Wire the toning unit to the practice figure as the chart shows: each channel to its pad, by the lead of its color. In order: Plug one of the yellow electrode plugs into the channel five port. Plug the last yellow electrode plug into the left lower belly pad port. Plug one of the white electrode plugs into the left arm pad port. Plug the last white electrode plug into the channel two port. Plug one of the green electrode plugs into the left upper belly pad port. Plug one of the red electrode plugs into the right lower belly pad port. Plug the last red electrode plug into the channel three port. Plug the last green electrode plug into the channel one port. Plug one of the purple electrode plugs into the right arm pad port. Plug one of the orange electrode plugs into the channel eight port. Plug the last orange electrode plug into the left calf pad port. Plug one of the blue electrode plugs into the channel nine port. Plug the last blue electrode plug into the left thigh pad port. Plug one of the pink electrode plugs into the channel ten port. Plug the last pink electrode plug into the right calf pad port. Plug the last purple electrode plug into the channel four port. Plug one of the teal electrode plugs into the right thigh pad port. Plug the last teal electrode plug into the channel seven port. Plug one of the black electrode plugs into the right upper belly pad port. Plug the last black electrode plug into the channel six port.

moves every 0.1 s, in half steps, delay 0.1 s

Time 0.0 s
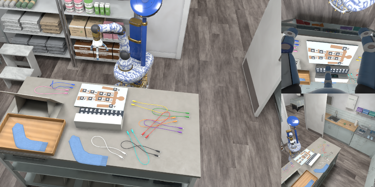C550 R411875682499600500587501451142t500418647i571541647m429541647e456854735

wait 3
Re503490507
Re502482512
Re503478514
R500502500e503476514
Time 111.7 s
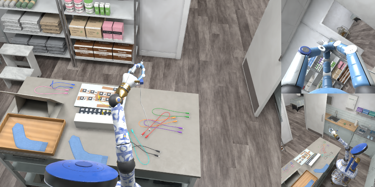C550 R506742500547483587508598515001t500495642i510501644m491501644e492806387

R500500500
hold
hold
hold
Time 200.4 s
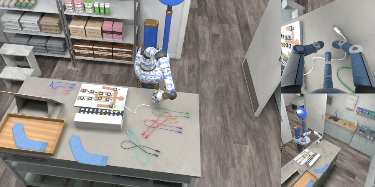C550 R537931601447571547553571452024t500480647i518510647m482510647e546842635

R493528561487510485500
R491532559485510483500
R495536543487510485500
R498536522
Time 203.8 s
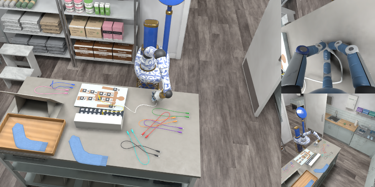C550 R536946613456576548551565444009t500487646i511503645m488503644e544841635

R500506500511500511500
R500506500511500511500i492499496m508500497
R500506500509500509500t500504498i491499496m509500496
R498506500506500505500t500505498i490498496m510499496
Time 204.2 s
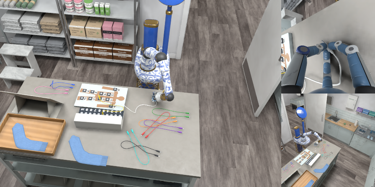C550 R537946613451569554547572449007t500489645i511502644m488502644e546846632

R498504502t500506497i489498495m511499495
R498494502i487498494m512499495
R500484502t500507497i486498493m513498494
R500478500t500507496i486497492m514497493
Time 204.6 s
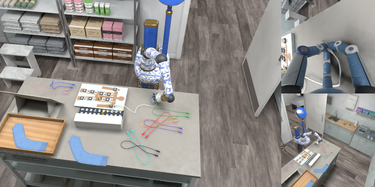C550 R536945613450566555545575451003t500492644i510502644m490502644e547846632

R500476500t500507496i486496493m513496493
R498484500t500507496i485495492m514495492
Rt500507496i484495491m515495491
R500500500t500508496i483494490m516494491
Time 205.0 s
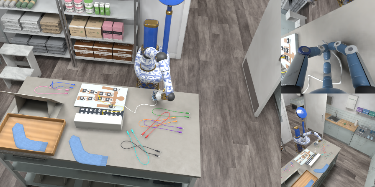C550 R536941613450566555545575451002t500494643i510502644m490502644e546844633

Rt500508495i483494489m517494490
Rt500509495i482493489m518493489
Rt500510494i481493487m519493488
Ri480492487m520492488
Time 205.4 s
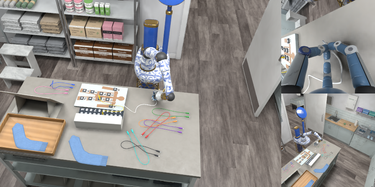C550 R536941613450566556545575451001t500495643i510502644m490502644e546845633

Rt500511493i479492486m521492486
Ri478491485m522491486
Rt500512492i477491484m522491484
Ri476490483m523490483
R498492498498500500500t500513491i475490482m524490482
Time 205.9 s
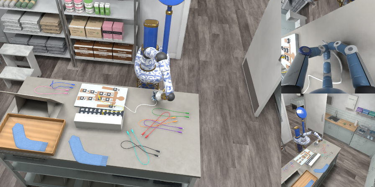C550 R536941613450566556545575451001t500495642i510501644m490502644e546845633

R487460491490500503500t500514490i474490481m525489481
R474424482480504506500i474489480
R466398477467508509500t500514490m526489480
R458390471455510510500
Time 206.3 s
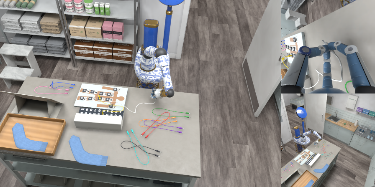C550 R531927609449573546540568438000t500495642i510501644m490502644e543833642

R447396466447514510500i473489480
R434412457443516509500
R423440448440518505500
R417464443438520501500
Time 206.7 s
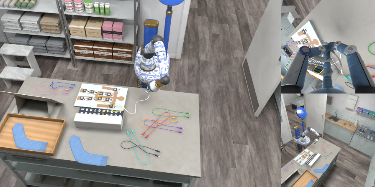C550 R517908599449584518528536411000t500496642i510501644m490502644e536818658

R413482441438520499500
R411494441439520495500
R413500439439520489500
R411502439439520485500
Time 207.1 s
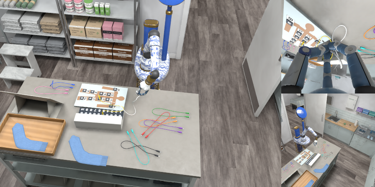C550 R498906585453587486512490401000t500496642i510501644m490502644e529813666

R409502439440520481500
R407502437442518477500
R402502432444518473500
R398506430446516472500
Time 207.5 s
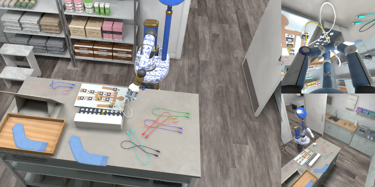C550 R478906570464582455492449414000t500496642i510501644m490502644e521813665

R398522432452514472500
R405540440458510473500
R430560458472506482500
R462572477487502493500
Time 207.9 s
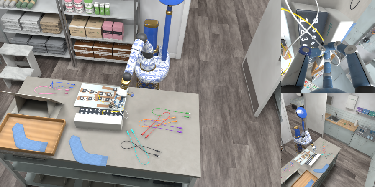C550 R458914557472572436475430433000t500496642i510501644m490502644e501820657

R487566489
R496552496
R500530500
hold
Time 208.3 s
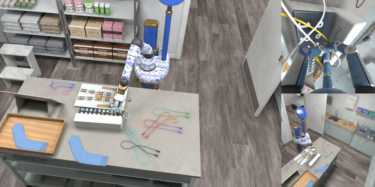C550 R457924555473571434474429434000t500496642i510501644m490502644e497826651

hold
hold
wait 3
R500502502496500502500
R500504502494498504500
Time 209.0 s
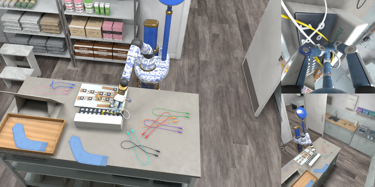C550 R457925556473570434475429435000t500496642i510501644m490502644e497826651

R502504502495496506500
R500506504493498507500t500515491i473489479
R500506504493498507500
R500506502494498504500
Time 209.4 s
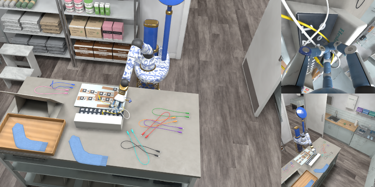C550 R457926556471565430479424438000t500496642i510502644m490502644e499826650

R500506502t500515490m527488480
R500506502i472488479
R500506500
Rm527488479
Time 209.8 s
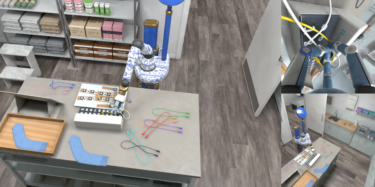C550 R457927556471564429481423439000t500496642i510502644m490502644e498827649

R500502500
hold
R500502500
hold
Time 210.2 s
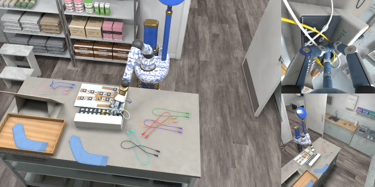C550 R457928556471564429481423439000t500496642i510502645m490502644e498827649

hold
R500502500
hold
R500500500
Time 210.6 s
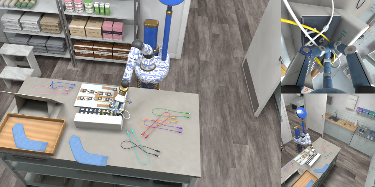C550 R457928556471564429481423439000t500496642i510502645m490502644e498827649

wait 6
R500494500
R500490500
R500484500
R500482500
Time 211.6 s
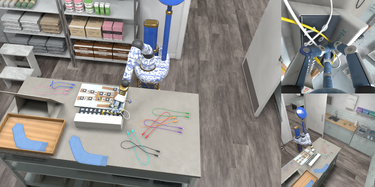C550 R457927556471564429481423439000t500496642i510502645m490502644e499826650

R500488500
hold
hold
hold
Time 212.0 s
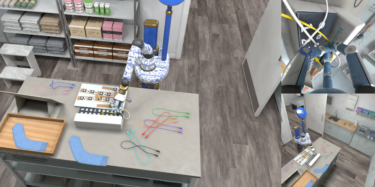C550 R457924556471564429481423439000t500496642i510502645m490502644e499825651

R500500500
R500504500502502496500
R500504500503504494500
R500504500505506494500
R500504500505506494500
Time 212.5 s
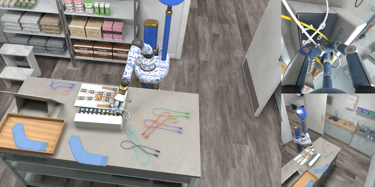C550 R457925556471566431476425438000t500496642i510502645m490502644e499826651

R500504502503504494500
R500504502503502494500
R500506500
R500506498
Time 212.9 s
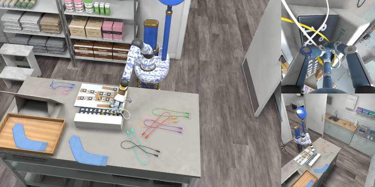C550 R457927556472569433472428437000t500496642i510502645m490502644e497826651

R500504500
R500502502
R500502500
R500502500
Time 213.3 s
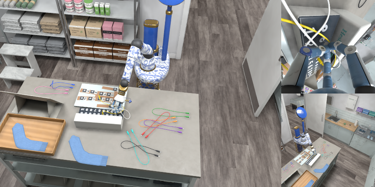C550 R457927556473569433472428437000t500496642i510502645m490502644e497827650

R500502500
R500502500
hold
R500500500
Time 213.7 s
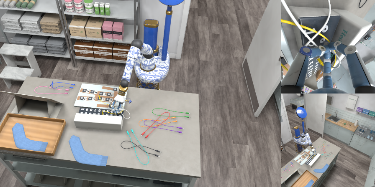C550 R457928556473569433472428437000t500496642i510502645m490502644e497827650

R500502500
hold
hold
R500502502
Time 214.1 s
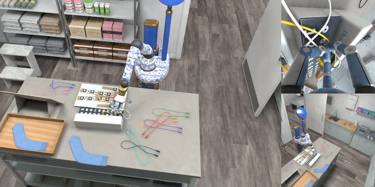C550 R457928556473569433472428437000t500496642i510502645m490502644e497827650

hold
R500502500
hold
R500502500
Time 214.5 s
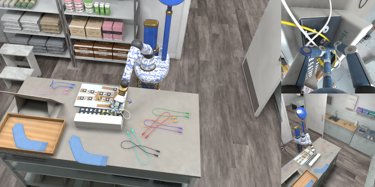C550 R457929556472569433472428437000t500496642i510502645m490502644e497827650

R500500500
hold
hold
hold
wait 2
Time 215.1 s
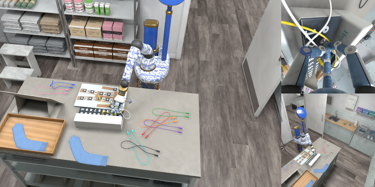C550 R457929556473569433472428437000t500496642i510502645m490502644e497827650

R500502500t500517488i470486475m529486476
R500508500i469486475m530486476
R500514500m530486475
R500516502t500517488i469486474
R500514500t500517488
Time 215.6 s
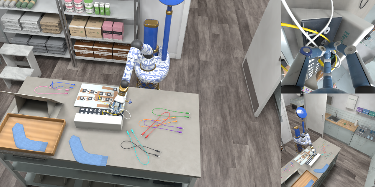C550 R457930556472569433472427437000t500497642i510502645m490503644e497828649

R500514502
R500516502
R500518502
R500520502
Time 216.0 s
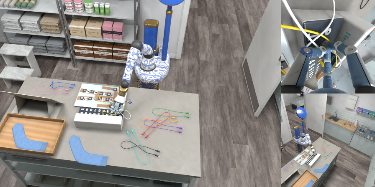C550 R457931557472568432472427438000t500498641i510503645m490503645e497828648

R500522502
R500520502
hold
hold
hold
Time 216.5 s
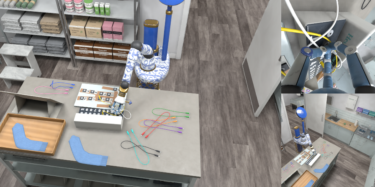C550 R457932557472568432472427438000t500499641i510503645m490504645e497829648

R500500498500500500500
hold
hold
R500502500
R500500500
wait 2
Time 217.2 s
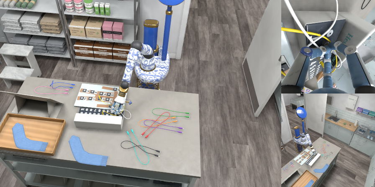C550 R457932557472568432472427438000t500498641i510503645m490503645e497829648

hold
Ri469485474
Rt500509494i476489483m524489483
Rt500497501i490498495m509497495
Rt500488505i502504501m498503501
Rt500488505i503505502m496505502
Rt500491503i503506501m496505502
Rt500493502i504506502m496505502
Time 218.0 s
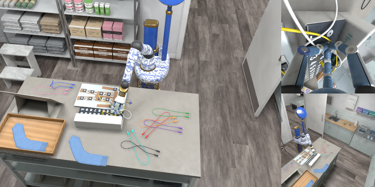C550 R457932557472568432472427438010t500489645i512506646m487507646e497829648

R500506500t500493502
R500508504502502500500t500492502i503504501m499501500
R502502504t500490503i501501500
R502494506t500487504i502500500m499500500
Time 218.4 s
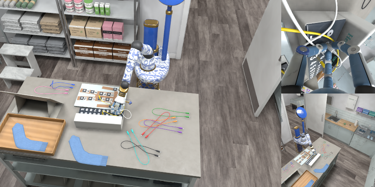C550 R457932557472569433472427437016t500487645i515510647m485509647e498828648

R505488510t500487504m498501500
R507480515t500488503m498501500
R510468523t500491502m498501500
R513456533t500499500
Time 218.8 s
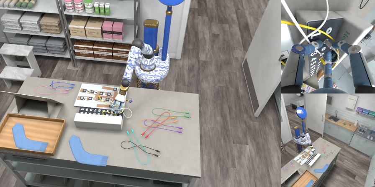C550 R459927560472569433472427437027t500474648i516510647m483510647e499824652

R518444545t500505499
R528440550t500506498
R555460536
R584488517502500498500t500502499
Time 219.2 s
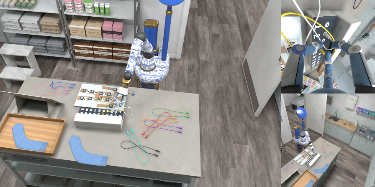C550 R466916570472569433472427438024t500479647i517510647m483510647e507815663

R605502509503502486500
R617502512502508474500
R619502512505512461500
R623504510508514451500
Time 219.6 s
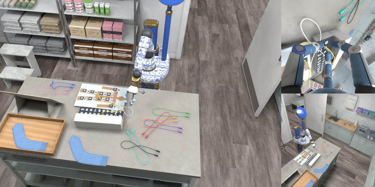C550 R488917572479573435459433438024t500480647i517510647m483510647e516813666

R621502510510518445500
R623500510513520443500
R623500508519522440500
R623500508523524438500
